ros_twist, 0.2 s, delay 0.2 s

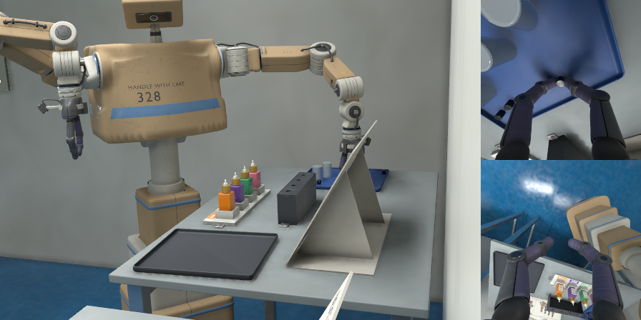R 269 -325 1071, 0 0 -100, -92 40 0, 23, tips 0 -20 146, 0 20 146. L 345 525 870, 0 0 -100, 97 25 0, 9, tips 0 12 146, 0 -13 146. Base. Camera 1822 -567 1357, -88 41 -21, 43 90 -5

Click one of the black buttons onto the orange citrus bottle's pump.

right_twist: {linear: {x: 0.001, y: 0.002, z: 0.000}, angular: {x: 0.00, y: 0.00, z: 0.00}}
right_gripper: {position: 0.023}
right_thumb: {thumb_x: 0.000, thumb_y: 0.000, thumb_z: 0.000}
right_index: {index_x: 0.000, index_y: 0.000, index_z: 0.000}
left_twist: {linear: {x: 0.005, y: -0.031, z: 0.078}, angular: {x: 0.00, y: 0.01, z: 0.07}}
left_gripper: {position: 0.000}
left_thumb: {thumb_x: 0.000, thumb_y: 0.000, thumb_z: 0.000}
left_index: {index_x: 0.000, index_y: 0.000, index_z: 0.000}
cmd_vel: {linear: {x: 0.000, y: 0.000}, angular: {z: 0.00}}
